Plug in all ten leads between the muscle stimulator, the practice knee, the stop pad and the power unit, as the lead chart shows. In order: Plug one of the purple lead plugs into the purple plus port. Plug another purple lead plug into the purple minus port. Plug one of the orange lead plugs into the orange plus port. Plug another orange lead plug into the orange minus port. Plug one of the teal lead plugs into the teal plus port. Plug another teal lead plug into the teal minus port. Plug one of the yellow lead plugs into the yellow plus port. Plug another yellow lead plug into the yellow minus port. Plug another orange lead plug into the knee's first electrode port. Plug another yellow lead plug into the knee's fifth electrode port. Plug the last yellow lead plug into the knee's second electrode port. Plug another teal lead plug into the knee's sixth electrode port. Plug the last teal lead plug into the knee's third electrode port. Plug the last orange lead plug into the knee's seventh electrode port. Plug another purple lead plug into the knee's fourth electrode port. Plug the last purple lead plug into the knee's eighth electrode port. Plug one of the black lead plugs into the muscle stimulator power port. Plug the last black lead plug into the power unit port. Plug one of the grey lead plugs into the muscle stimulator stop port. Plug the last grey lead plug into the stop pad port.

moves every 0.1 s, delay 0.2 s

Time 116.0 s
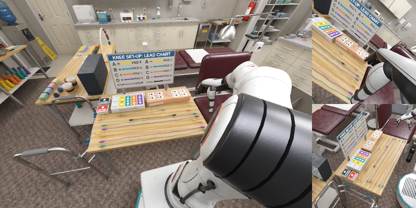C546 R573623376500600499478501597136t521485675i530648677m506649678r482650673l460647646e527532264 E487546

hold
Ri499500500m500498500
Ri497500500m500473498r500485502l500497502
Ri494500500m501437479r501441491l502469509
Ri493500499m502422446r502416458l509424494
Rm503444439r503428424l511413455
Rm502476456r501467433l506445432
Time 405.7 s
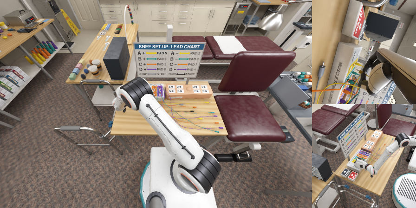C554 R468687424580534549448499585000t526554654i526579657m509564588r485561578l468560571e482580319 E500554

hold
hold
hold
hold
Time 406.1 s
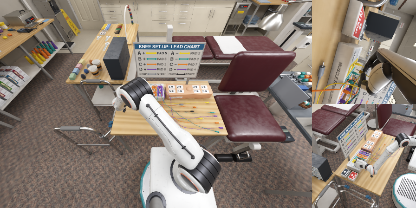C554 R468687424580534549448499585000t527554655i526579656m509564588r486562579l469560571e481580319 E500554

hold
hold
hold
R502504498500500497500
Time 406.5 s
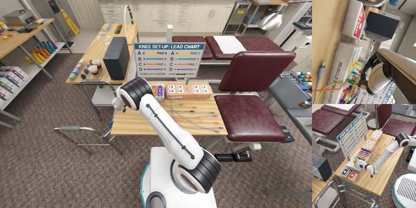C554 R468687424580534549448499585000t527554655i526579656m509564588r486562579l469560571e482580319 E500554

R503509498500500495500
R503510499500500495500t502510495i501492496l500499501
R502507499500500496500t502509495i501493496
R502506499
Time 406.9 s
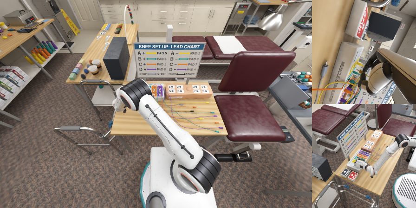C554 R469689423582531549448502586000t527554655i526579656m509564588r486562579l469560571e480582319 E500554

R501505499l501500500
R501505499
R501505499
R501503499t502510495i502492496
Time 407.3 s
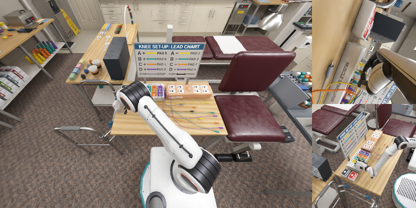C554 R469692423583528549448504586000t527554654i526579656m509564589r486562579l468559572e479586320 E500554

hold
Rt502512494i502490495
R501500498500500500500t503514493i502487494
Rt503516491i503486492
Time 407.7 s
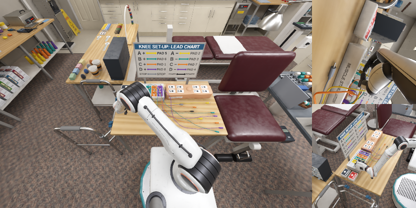C554 R469694423583528549448503586000t527554654i526580656m509564589r486562579l469559572e479587320 E500554

Rt503518490i503484491
Rt503519489i503482489
R502501498
hold
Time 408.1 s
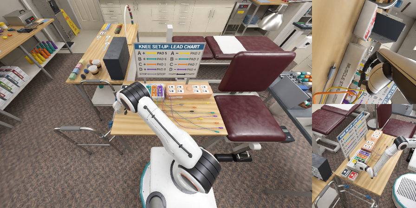C554 R469694423583528549448503586000t527554654i528580657m509564589r486562579l469559572e479587320 E500554

hold
hold
hold
hold
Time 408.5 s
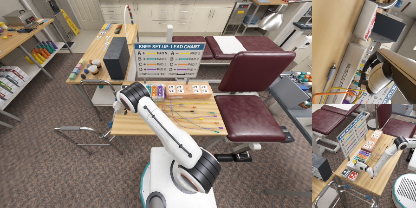C554 R469694424583528549448503586000t527555654i527580657m509564589r486562579l469559572e479587320 E500554

hold
hold
hold
hold
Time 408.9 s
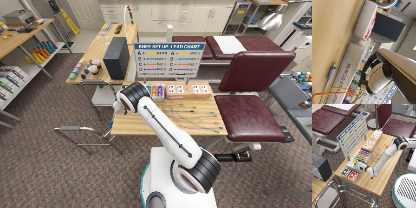C554 R469694424583527549448503586000t527555654i527580657m509564589r486562579l469559572e479587320 E500554

hold
hold
hold
R501502497
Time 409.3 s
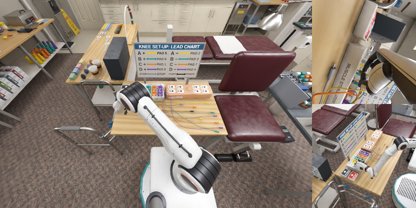C554 R469694424583527549448503586000t527555654i527580657m509564589r486562579l469559572e479587320 E500554

R502502497
R503503498
R502503498
R502504496
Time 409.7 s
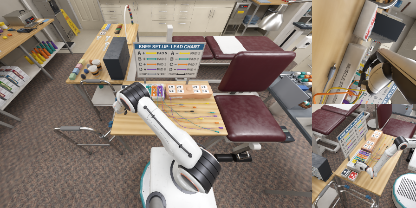C554 R469694424583527549448503586000t527555654i527580657m509564589r486562579l469559572e479587320 E500554

hold
R502502497
hold
hold
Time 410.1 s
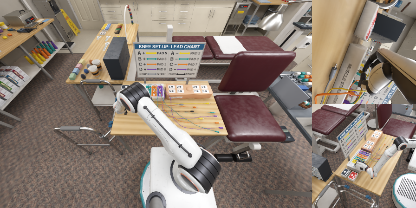C554 R469694423583527549448503586000t527555654i527580657m509564589r486562579l469559572e479588320 E500554

hold
hold
hold
hold
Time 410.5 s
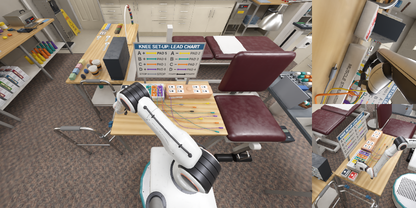C554 R469694423583527549448503586000t527555654i527580657m509564589r486562579l469559572e479588320 E500554

Rt502510495i501490495
Rt500501500i500499500
Rt500499500i500501500
Rt500498500i500502500
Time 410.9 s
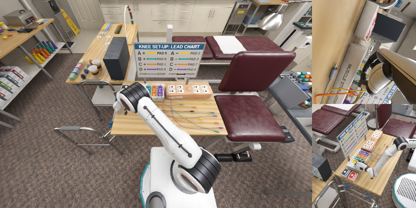C554 R469695423583527549448503586000t527555654i527580657m509564589r486562579l469559572e479588320 E500554

Rt500497500i500502500
Rt500496500i500502500
Rt499496500i499504500m500498506r500497504l501498505
Rt499497500i499504499m500497510r500498504
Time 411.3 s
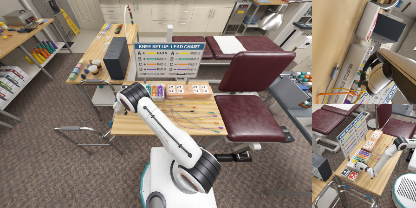C554 R469695423583528549448503586000t527553655i527583657m509564589r486562579l469559572e479588320 E500554

Rt498498500i498503499m499498512r500497509l501497508
Ri499500499m499500509r500499505l500499505
R500496500501500502500t499499500m500501506l500500504
R499490502501500507500i500498500m500500503r500500503l501500502
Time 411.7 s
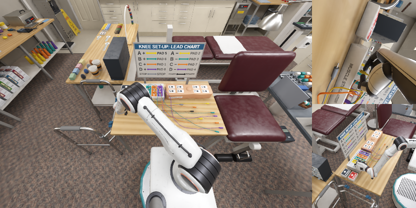C554 R469695423583528549448503586004t526549655i526587656m509561598r486559584l469557577e479588320 E500554

R500487502501501510500m500500503l501500502
R501487500501501510500r500500503l501500502
R501491499501500507500r500500503l501500502
hold
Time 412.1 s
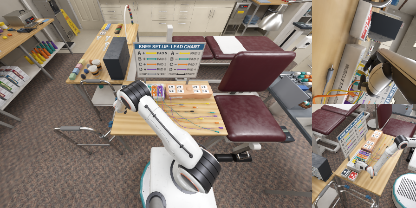C554 R469693424580534549449498586004t525548655i525586656m509561604r486558590l469556582e480584320 E500554

R501498499500500501500r500499502l501499502
Rr500499502
hold
Rt500505500i501495500
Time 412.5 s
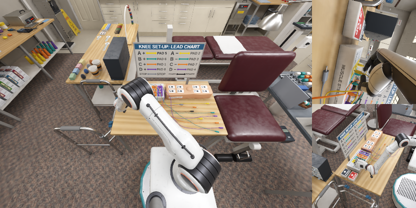C554 R469691424578539549449494586004t525548655i525586657m509561605r486558593l470556584e482580319 E500554

R501499500
Ri501495500
Rt500503500i500495500
Rt500503500i500495500
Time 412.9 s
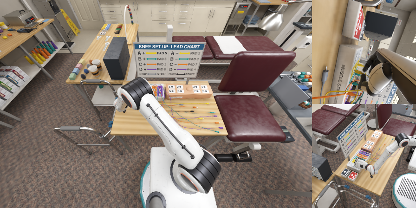C554 R469691424578539549449494586001t525550655i526584657m509561605r486557594l470555585e482580319 E500554

Rt500503500i500495500
Rt500504500i501495500
Rt500504500
Rt500503498i500496497r500500499l500500499
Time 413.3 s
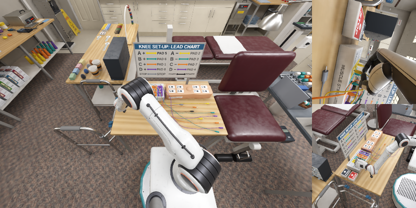C554 R469691424578539549449494586000t525555655i526578657m509561605r486557594l470555585e482580319 E500554

Rt500504498i500495497m500500498r500500498l500501498
Ri501495497m500500497r500500497l500501497
Rt501505498i501495498m500500496r500501497l500501497
Rt501506497i501494497m500500497r500501497l500500497
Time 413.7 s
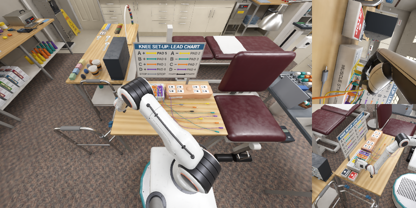C554 R469691424578539549449494586000t524556655i526576657m509561605r486557593l470555584e482580319 E500554

Rm500500497r500501497
hold
R501500499t501508496i501493496m500500498r500500498l501501498
R501501499
R500503499t502509496i502492496m500500498r500500498
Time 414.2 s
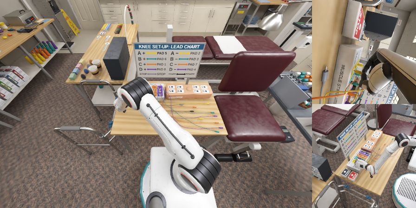C554 R469691424578539549449494586000t524556655i526575657m509562600r486558588l469556580e482580319 E500554

R500506498
R501508497t502510495i502490495m500500498l500500499
R502509496
R503511494t504511494i502489493m500501498r500501498l500500499
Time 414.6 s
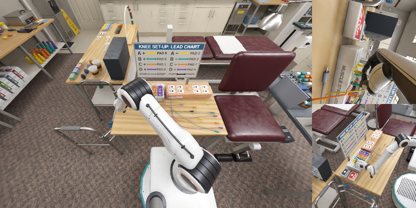C554 R468692424578539549449494586000t523556655i527576657m509562598r486558587l470557579e481581320 E500554

R503512495
R504509498t503512494i502487493l501501499
hold
Rt504513493i503486492m500500499r499500499l500501499
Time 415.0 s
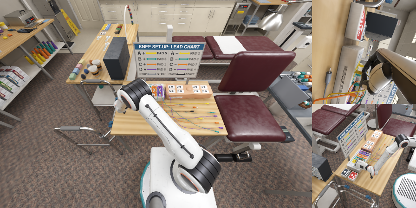C554 R468693424578538550449493586000t523556655i527576657m509563596r486559585l469557577e481582320 E500554

hold
R504509497
Rt502515492i501484491m500500498r500501498l501500499
hold
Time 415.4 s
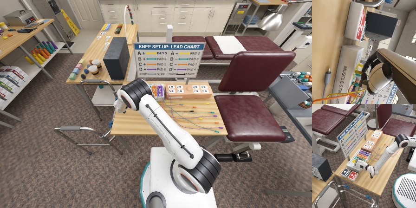C554 R468692424578538550449493586000t524556655i529576658m509563595r486559584l469558576e481582320 E500554

Rt502516492i501483490m500500498l501500498
R504509497t503514493i502485492l500500499
R503505498t502506497i501494497
R501500499t501499500i501500500m500500501r500500501l500500501
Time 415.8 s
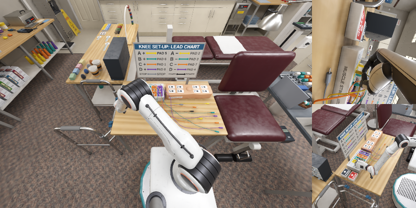C554 R468693424578539550449493586000t522557655i526576657m509563593r486560583l469558575e481582320 E500554

R498494494t501498500i501501500
R495489486499498499500t501497500i501502500
R509483480498498501500t500497500i500502499
R529481478497500505500t500493500i499507500m500499505r500499503l501499503
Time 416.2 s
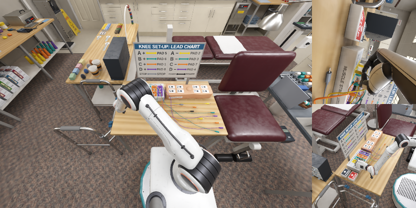C555 R467692422578539549449494586000t523556655i527577658m509563593r486560583l469558576e481581319 E500554

R539483481497502510500t501495500i499506500m500499508r500497505l501498504
R537486485497503515500i499504500m500500508r500497505l501498504
R531489489497504517500i499501499m499500506r500498505l501498504
R527490491497504517500m499500504r500500503l501499504
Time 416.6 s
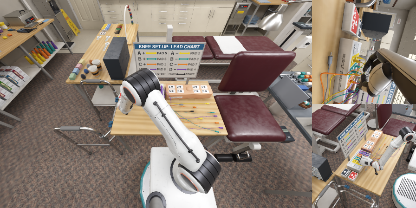C554 R478685413572549549448492585002t524549655i526584658m509562599r486557587l469556579e488567314 E500554

R523492492498505517500r500500503
R521493493498505517500m500500502r500500503l500500502
R520493493498505517500r500500502l500500502
R519493494498506517500r500501502
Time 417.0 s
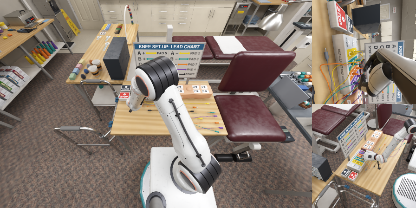C554 R488683409559568543457482588003t524549655i526584657m509562604r486557592l470555583e500554311 E500554

R519493494497506517500
R520494493497506516500
R520494493497507516500
R519494494497508516500
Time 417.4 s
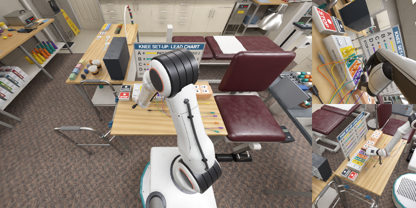C554 R495681406543583536469476592003t524549655i526584657m509561605r486557594l470555585e510546307 E500554

R519494494497508516500
R519494493497508516500
R520493493497509515500
R520494493497509515500
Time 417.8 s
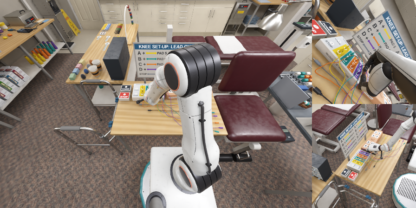C554 R502680403525593528486475596003t524549655i526584657m509561605r486557594l470555585e518541303 E500554

R519495494497509515500
R519495494496509514500
R519494493496510514500
R519495493496510514500
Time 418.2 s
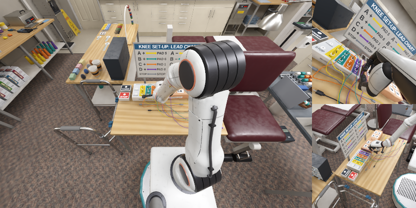C554 R509678400506598521505479598003t524549655i526584657m509561605r486557594l470555585e526537298 E500554

R519495493496510513500
R520495493495511513500
R519495493495511512500
R520495493495512512500
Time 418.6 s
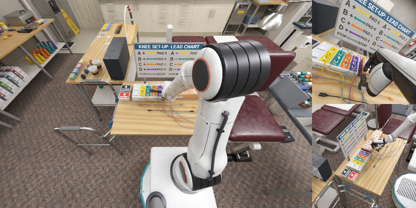C554 R516676397488598515524488596003t524549655i526584657m509561605r486557594l470555585e532535294 E500554

R520495493495512512500
R520495493495512512500
R520495492494512511500
R520496492494512511500
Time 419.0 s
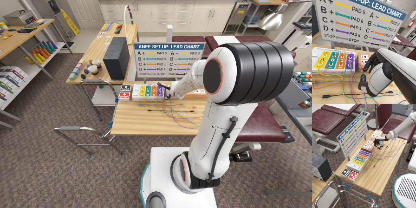C554 R522674395473596512540500591003t524549655i526584657m509561605r486557594l470555585e536533290 E500554

R520496493494512510500
R520497492494512510500
R521497492493513509500
R521497492493513508500
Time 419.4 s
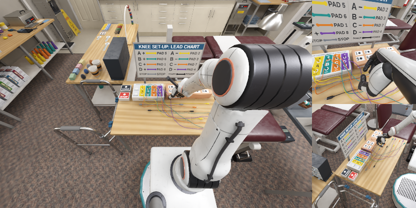C554 R529671392459591510555516582003t524549655i526584657m509561605r486557594l470555585e539532286 E500554

R520497492493513507500
R517496492494512506500
R514497494495509504500
R512497495495507503500
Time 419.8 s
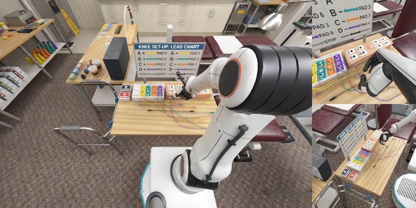C554 R538669388448585511569534565003t524549655i526584657m509561605r486557594l470555585e541531284 E500554

R507498497497505502500
hold
hold
hold
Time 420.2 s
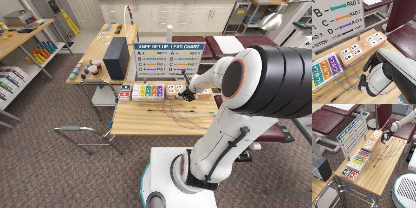C554 R541668387445583512573540556003t524549655i526584657m509561605r486557594l470555585e542531283 E500554

hold
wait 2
R499500499
hold
hold
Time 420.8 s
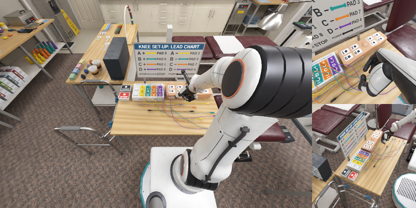C554 R541668387445583512573540556003t524549655i526584657m509561605r486557594l470555585e542531283 E500554

hold
R505498498498503502500
R511496495496508503500
R515495494494511504500
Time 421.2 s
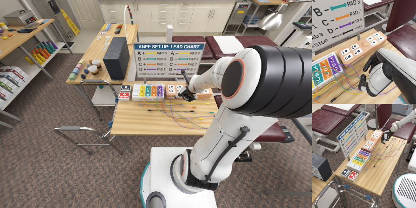C554 R541668386445583512573540555003t524549655i526584657m509561605r486557594l470555585e542531283 E500554

R516495493493513505500
R518495492493515504500
R520494491492515503500
R520494491491516503500
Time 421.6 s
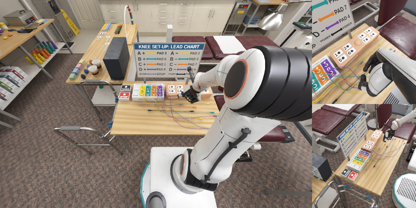C554 R547666384442580514578549540003t524549655i526584657m509561605r486557594l470555585e542531282 E500554

R519494492491516502500
R518493492492516501500
R519493492492516500500
R519494492491516499500
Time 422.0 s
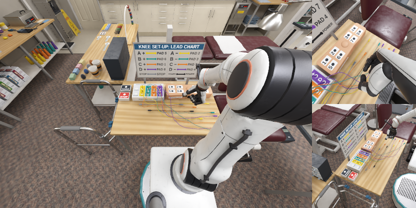C554 R556663381443580520582556511003t524549655i526584657m509561605r486557594l470555585e543531280 E500554

R518495492491516498500
R518494492492517497500
R518494492492517497500
R517494493493516496500
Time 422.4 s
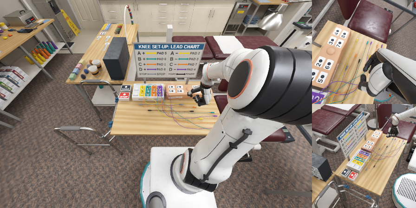C554 R564661378449583523583555487003t524549655i526584657m509561605r486557594l470555585e543531281 E500554

R517495493493516495500
R516495493493516494500
R516495494493516494500
R515495494494515493500
